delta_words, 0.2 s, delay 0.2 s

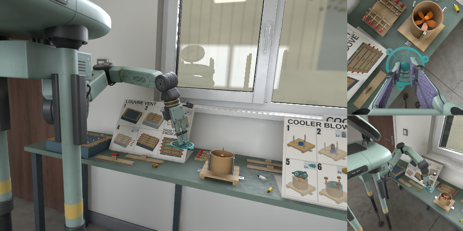R 47 234 842, 30 95 11, 36 0 -93, 20. Base. Camera 1114, 1 16 99, 100 -6 0

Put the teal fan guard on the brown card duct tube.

R right 99 up 17 near 7 ccw 1 close 8
